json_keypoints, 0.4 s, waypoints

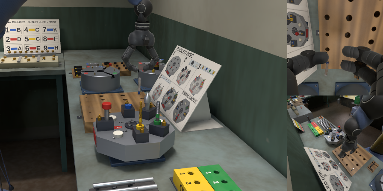R 665 -530 993, -3 1 -100, -90 43 3, 24, tips 0 -24 159, 15 22 160, -15 22 160. Camera -167 -1609 1356, 59 74 -33, 79 -61 3
{"arm": {"points": [668.4, -530.4, 1112.9, 684.2, -539.0, 992.2, 644.9, -520.3, 993.6], "thumb": [0.0, -24.0, 158.7], "index": [15.2, 22.3, 160.4], "middle": [-15.2, 21.9, 160.0]}}

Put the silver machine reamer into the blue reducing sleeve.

{"arm": {"points": [731.4, -447.8, 1050.9, 748.1, -454.3, 930.3, 708.2, -436.8, 931.7], "thumb": [0.0, -24.0, 159.0], "index": [15.2, 23.0, 160.7], "middle": [-15.2, 22.2, 160.1]}}
